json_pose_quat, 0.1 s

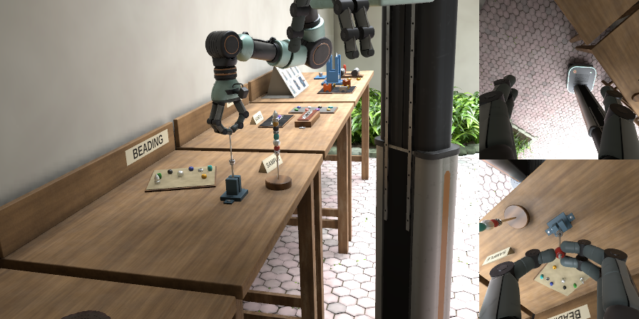R 269 -283 181, 0 0 -100, 97 25 0, 5, tips 0 -13 129, 12 10 130, -12 9 130. L 411 362 448, 0 0 -100, 0 -100 0, 126, tips 0 75 145, 12 -74 147, -12 -74 147. Base. Camera 819 946 501, -41 -87 -28, -90 44 -7
{"right": {"position": [0.269, -0.283, 0.181], "rotation": [0.001, -0.611, -0.791, 0.002], "gripper": 0.005, "thumb": [0.000, -0.013, 0.129], "index": [0.012, 0.010, 0.130], "middle": [-0.012, 0.009, 0.130]}, "left": {"position": [0.411, 0.362, 0.448], "rotation": [0.000, 1.000, 0.000, -0.001], "gripper": 0.126, "thumb": [0.000, 0.075, 0.145], "index": [0.012, -0.074, 0.147], "middle": [-0.012, -0.074, 0.147]}, "base": [0.000, 0.000, 0.000]}

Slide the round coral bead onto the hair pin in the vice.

{"right": {"position": [0.269, -0.284, 0.149], "gripper": 0.000, "thumb": [0.000, -0.011, 0.128], "index": [0.012, 0.008, 0.129], "middle": [-0.012, 0.007, 0.129]}}
